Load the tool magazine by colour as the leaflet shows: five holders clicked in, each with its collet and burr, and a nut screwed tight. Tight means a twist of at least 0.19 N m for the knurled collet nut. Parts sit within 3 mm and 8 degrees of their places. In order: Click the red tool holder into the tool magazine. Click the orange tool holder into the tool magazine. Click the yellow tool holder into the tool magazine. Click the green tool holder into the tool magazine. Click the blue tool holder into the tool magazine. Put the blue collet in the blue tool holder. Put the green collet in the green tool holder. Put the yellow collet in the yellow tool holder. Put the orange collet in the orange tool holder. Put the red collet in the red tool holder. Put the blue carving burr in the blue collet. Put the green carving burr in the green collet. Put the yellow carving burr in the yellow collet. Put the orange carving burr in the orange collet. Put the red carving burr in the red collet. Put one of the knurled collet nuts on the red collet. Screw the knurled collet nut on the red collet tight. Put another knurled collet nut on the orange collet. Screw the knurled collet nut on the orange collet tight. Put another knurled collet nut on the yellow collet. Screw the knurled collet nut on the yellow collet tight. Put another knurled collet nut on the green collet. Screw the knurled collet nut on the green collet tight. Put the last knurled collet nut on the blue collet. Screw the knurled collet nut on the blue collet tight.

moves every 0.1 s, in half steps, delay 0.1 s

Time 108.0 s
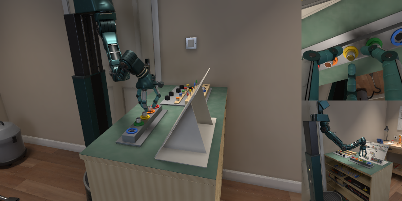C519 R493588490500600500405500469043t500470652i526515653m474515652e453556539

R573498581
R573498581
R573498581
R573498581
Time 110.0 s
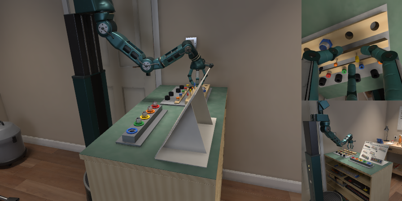C519 R571587575499600500405499469043t500470652i526515653m474515652e493554582

R555500561
R542500546
R522500524
R507498508
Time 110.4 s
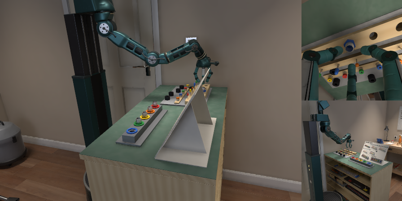C519 R582587587500600500405500469043t500470652i526515653m474515652e501547588

hold
hold
hold
hold
hold
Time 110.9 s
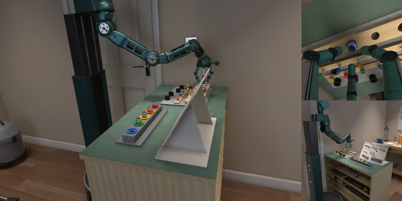C519 R582587587500600500405500469043t500470652i526515653m474515652e501546589

R500502500
hold
hold
hold
R500520500t500504500i495497499m504498500
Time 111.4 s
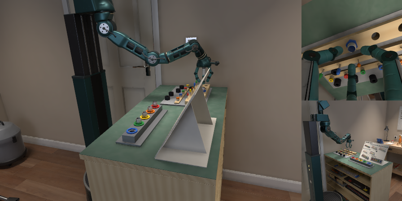C519 R582588587500600500405500469043t500470652i526515653m474515652e501546589

R497540501500498500500
R497548501t500504500m504498500
R500544500500500500500t500504500i496498500m504498500
R500534500t500504500i497498500m504498500
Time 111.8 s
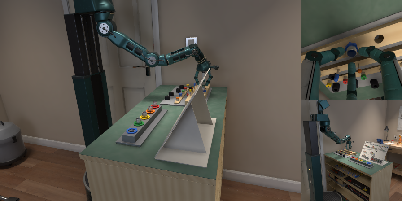C519 R582595587500600500405500468034t500475652i522512652m478513652e500548589

R500522500t500504500i497498500m504498500
Rt500504500i496498500m504498500
Rt500504500m504498500
R500500500t500504500i496498500m504498500
